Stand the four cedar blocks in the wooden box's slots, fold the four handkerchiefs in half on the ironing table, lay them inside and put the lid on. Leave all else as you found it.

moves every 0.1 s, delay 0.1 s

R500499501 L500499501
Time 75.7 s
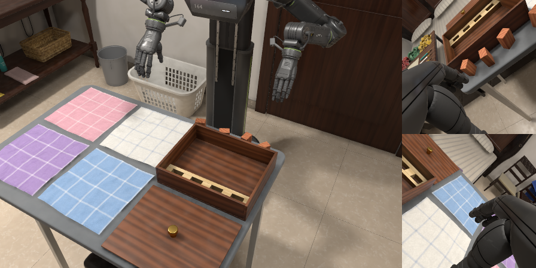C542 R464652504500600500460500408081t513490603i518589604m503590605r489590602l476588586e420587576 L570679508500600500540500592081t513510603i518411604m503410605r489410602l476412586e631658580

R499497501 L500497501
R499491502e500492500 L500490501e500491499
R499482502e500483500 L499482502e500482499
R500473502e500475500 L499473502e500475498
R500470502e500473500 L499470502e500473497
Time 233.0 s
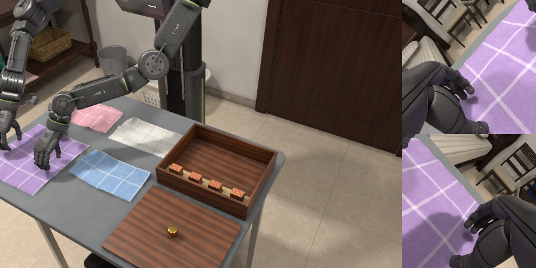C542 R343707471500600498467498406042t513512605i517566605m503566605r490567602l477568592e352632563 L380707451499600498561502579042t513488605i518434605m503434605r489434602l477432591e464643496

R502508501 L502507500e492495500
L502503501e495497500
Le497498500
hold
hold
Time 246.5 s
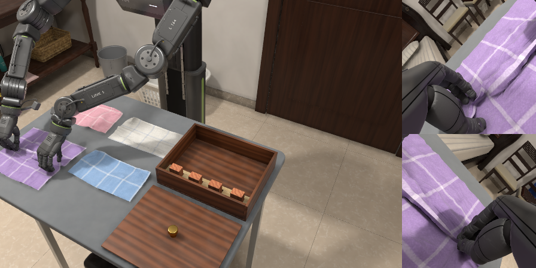C542 R343711471500600498467498406000t513533603i518541605m503537605r490538602l476540592e354634561 L381710452497600497561504579027t512483605i518443606m503443606r489442602l477442591e465641492

Li500506500m500506500r500505500l500505500
Lt501493500i500507500m500506500r500505500l500504500
Lt501492500i500507500m500506500r500505500l500504500
Lt501496499i500507499m500506499r500505500l500504500
Li500507499m500506500r500505500l500504500
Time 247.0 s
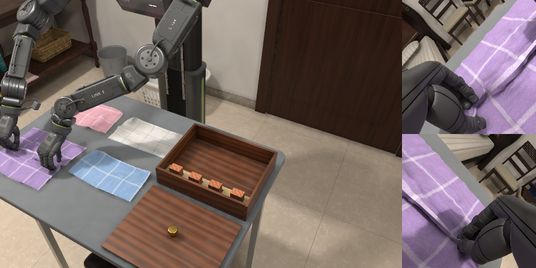C542 R343711471500600498467498406000t513533603i518541605m503537605r490538602l476540592e354634561 L381710452497600497561504579016t512481606i518453606m503453606r489450602l477449591e465641492

L501502499i500506499m500506500r500505500l500504500
L501501500i500505499m500505500r500505500l500504500
Lt501490499i499503499m500502499r500507500l500506500
L502501500t502475493i498510496m501505497r500507500l500507500
L502502500t504463485i498516492m501508495
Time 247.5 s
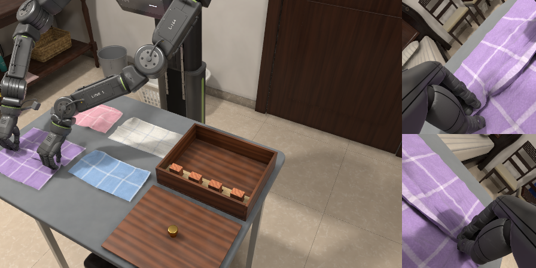C542 R343711471500600498467498406000t513533603i518541605m503537605r490538602l476540592e354634561 L381710452497600497561504579004t513477604i517461604m503460605r489458602l476456592e465641493

Lt504467482i499517490m501510495l501503500
Li499517490
Lt505469483i498517490
L501502501i497518489m501512494
Lt505469482
Lt505469482
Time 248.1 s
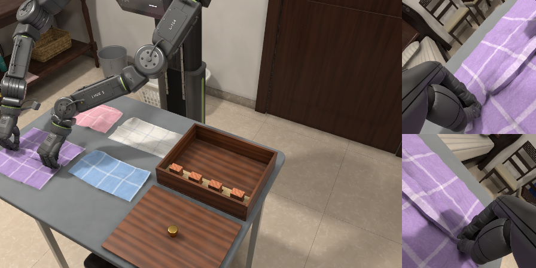C542 R343711471500600498467498406000t513533603i518541605m503537605r490538602l476540592e354634561 L381711452497600497561504579000t513468603i518463604m503460605r489462602l477460592e464641493

Lt505469482
hold
Lt505469482
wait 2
R501496500 L502497500
R500491500499500501500 L502492499
R500484500 L500485497e503492489
R501477500498500501500 L500478496e503487484
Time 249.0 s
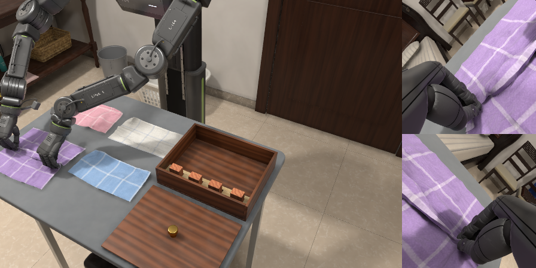C542 R343709471500600498467498406000t513533603i518541605m503537605r490538602l476540592e353633562 L381709452497600497561504579000t512465602i518462604m503460606r489462602l477460592e466640491

R501473499497500501500 L499473496e504484482
R501471499497501502500 L500471496499500501500e506488484
R500471497496501502500 L499471496497501502500e507491487
R499471497495501502500 L499471495496501503500
R499471496494501502500 L498471495495501504500
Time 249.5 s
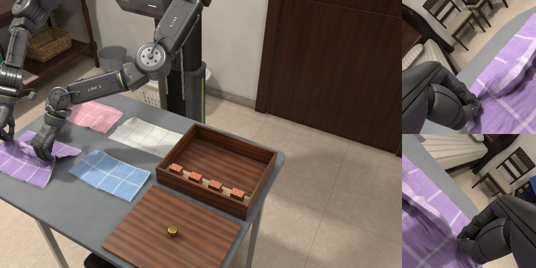C542 R343697470497600493466493406000t513533603i518541605m503537605r490538602l476540592e349629566 L380697449496600494561507579000t512464602i518462604m503460606r489462602l477460592e469636484

R499471495494501502500 L498472494495501504500
R499471494494501502500 L497472494495501504500
R498472494495500502500 L497472493496501504500
R497474494495500502500 L497474493496500503500
R498477494496500501500 L498477494497500503500
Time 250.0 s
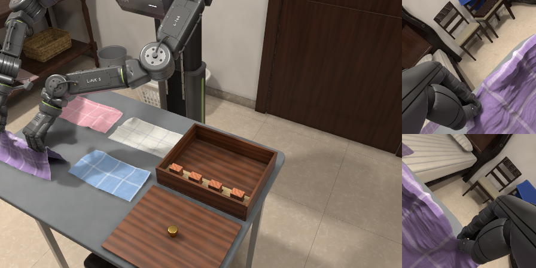C542 R341684467494599485466484408000t513533603i518541605m503537605r490538602l476540592e347626569 L378685446490599487561516577000t512464602i518462604m503460606r489462602l477460592e472633480

R498482495496500501500 L499482496497500502500
R499487497 L500487497498500502500
R500492498 L500492498
hold
hold
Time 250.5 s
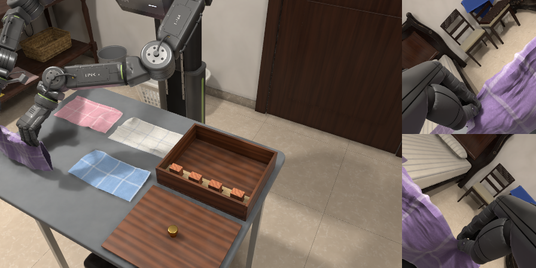C542 R340678465493598481466479408000t513533603i518541605m503537605r490538602l476540592e346625569 L376678444487598484561521577000t512464602i518462604m503460606r489462602l477460592e472632479

hold
hold
hold
hold
hold
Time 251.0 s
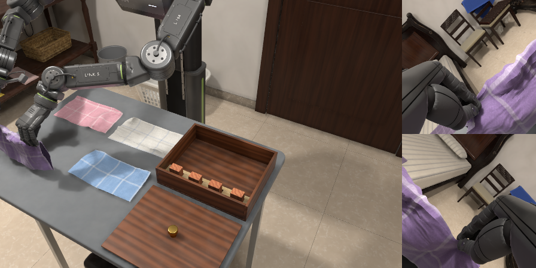C542 R340678464493598481466479408000t513533603i518541605m503537605r490538602l476540592e346625569 L376678444487598484561521577000t512464602i518462604m503460606r489462602l477460592e472632479

hold
hold
hold
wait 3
R503501503 L503501503
R504503505499500501500 L504503506499500500500
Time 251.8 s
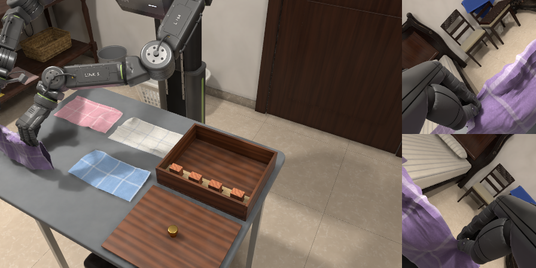C542 R340678465493598481466479408000t513533603i518541605m503537605r490538602l476540592e346625569 L376679444487598484561521577000t512464602i518462604m503460606r489462602l477460592e472632479

R506506509 L506506509499500501500e504503500
R508508511498500501500 L507507512498500501500
R510511514498500501500 L509511515498500502500
R511514516497500501500 L510514517497500502500
R511516518496500501500 L511516517496500503500
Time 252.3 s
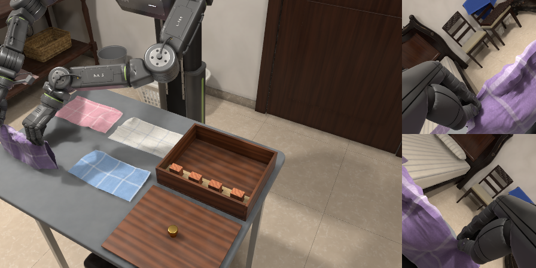C542 R343683470491597478466476409000t513533603i518541605m503537605r490538602l476540592e346628574 L379683449485597481560524576000t512464602i518462604m503460606r489462602l477460592e476635480

R511517519495500502500 L511517518496500503500
R511518518495500502500e505513517 L511517518496500504500
R511519518495500502500e506513517 L512518518496500503500
R511518518495500502500e508514517 L512519518496500503500
R512518518494500502500e510516518 L511518518496501503500
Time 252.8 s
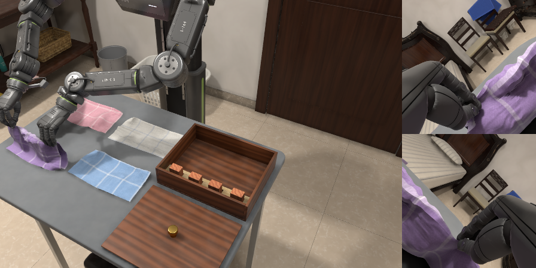C542 R347691477489595471467468411000t513533603i518541605m503537605r490538602l476540592e349634583 L384691457481595475559532574000t512464602i518462604m503460606r489462602l477460592e481643484

R512518519494500502500 L511518518495500504500
R512518519494500502500 L511517518495500504500
R511517519495500502500 L512517519495500504500
R511517519495500502500 L512517518496500504500
R511516519494500502500 L512517519496500504500e508510510
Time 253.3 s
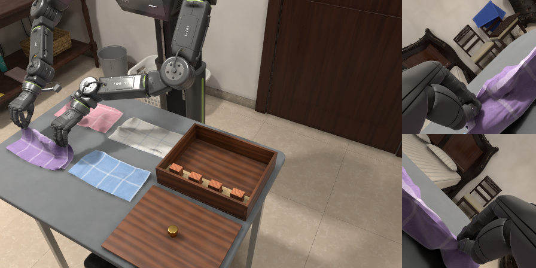C542 R352699485486592462468460414000t513533603i518540605m503537605r490538602l476540592e355642592 L388699465475591468557540572000t512464602i518462604m503460606r489462602l477460592e486649489

R512516519494500502500 L512516519496500504500
R511515519494500502500 L512515518495500503500
R511513518495501502500 L511513517496500503500
R510510516496501502500 L510510516497500503500
R509508514497500502500 L509507514497500502500
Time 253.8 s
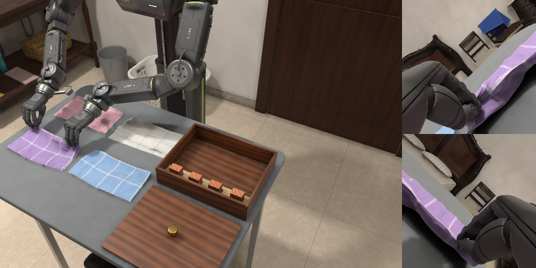C542 R357706494483588455469452418000t513533603i518540605m503537605r490538602l476540592e363648601 L393706473470588462554548569000t512464602i518462604m503460606r489462602l477460592e490654494

R507505511 L507505510
R505503508498500501500 L505503508498500501500
R503501504
L502500502
hold
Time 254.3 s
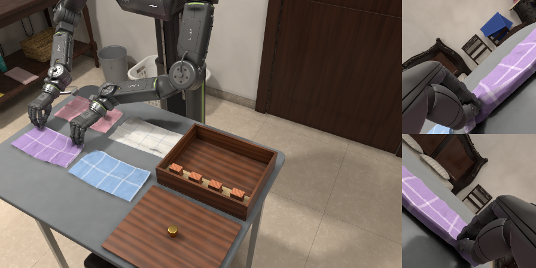C542 R358707496482586453470450419000t513533603i518540605m503537605r490538602l476540592e367650604 L394707476469586460554550568000t512464602i518462604m503460606r489462602l477460592e491655496

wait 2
Rt504531482 Lt505473484i497518489
R502499501t503521490i498490495m500499498r499506501l499505501 L501500501501500501500t504481491i498508496m501504496r499494501l498494501
Rt500500499i500509501m500515500r499516501l498515501 L502499501t501502500i500492500m500489500r499486502l498484502
R502498502t500483502i500521501m500522502r499525501l500521500 L502499502501500500500t500519503i499480501m500479500r500477501l499478501
R502498501501500499500t501479502i501520500m500523501r500516500l501519499e493495498 L502498502t500525504i498479501m501482500r501481499l501484500
R502497502502500499500t500483502i500515499m501513500r501507499 L502498502501500499500t500518502i499483501m501487499l502490498
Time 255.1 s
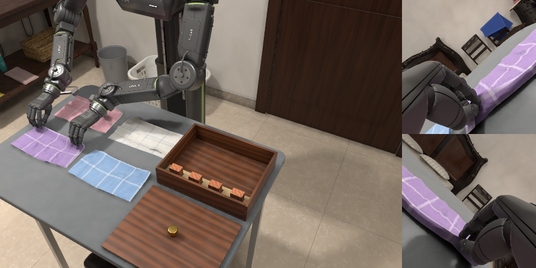C542 R358707497482586453470450419016t513526604i518554606m503554606r489557603l475557593e367650605 L395707476469587461554550568014t512473604i519449605m503445606r488444604l475442593e492655496

R501497501503500499500t500493500i500506499m501506499r501504499l501506499 L502497501502500498500t500507500r501495499l502495499
R501496501503500499500t500499500 L501496501503500498500
R501495500504499499500m500501500 L501495501503500498500
R501493500504500499500 L501494500504500497500
R501491499505500498500 L500492499505500496500
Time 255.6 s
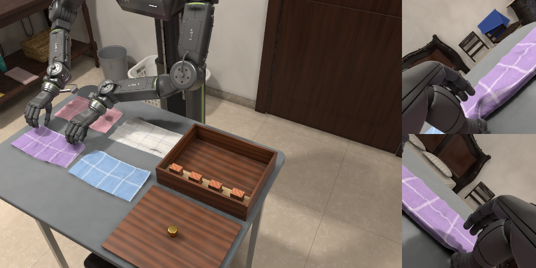C542 R358705497484589458469455416036t513515605i518564605m504563605r490564602l477565592e362646603 L395706477472589465555545570036t512485605i518437606m503437605r490436602l477435592e492655495

R500490498507500497500 L499489497506500496500
R499488495509500497500 L498488495507500495500
R497487493510500497500 L497487493508500494500
R495486490511500496500 L495486490508500493500e490487486
R495487489510499496500 L494487489508500493500
